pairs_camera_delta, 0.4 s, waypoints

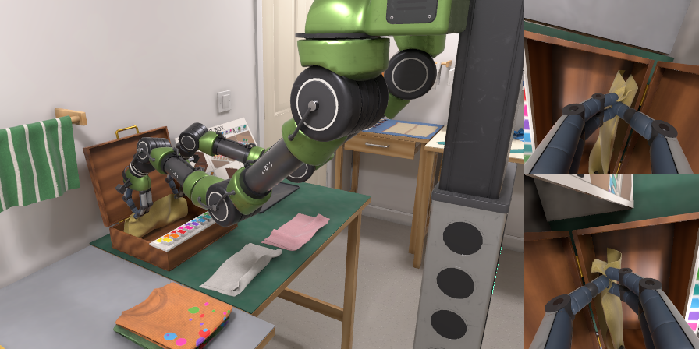R -286 68 1395, -7 92 40, 81 29 -51, 0, tips 0 -12 143, 12 0 145, -12 -1 145. L -382 120 1258, -7 91 40, -88 -24 40, 0, tips 0 10 142, 12 1 145, -12 0 146. Base. Camera 640, -2 -94 -34

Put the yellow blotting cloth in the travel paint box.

R: position x=+38 y=+43 z=-9 rotation rx=-4.6 ry=+2.6 rz=-6.8 thumb thumb_x=+0 thumb_y=+23 thumb_z=-13 index index_x=+0 index_y=-19 index_z=-12 middle middle_x=+0 middle_y=-18 middle_z=-11 | L: position x=+38 y=+44 z=-10 rotation rx=-4.7 ry=+2.7 rz=-7.1 thumb thumb_x=+0 thumb_y=-20 thumb_z=-11 index index_x=+0 index_y=+18 index_z=-12 middle middle_x=+0 middle_y=+19 middle_z=-12 | base forward=+0 left=+0 turn_left=+0.0
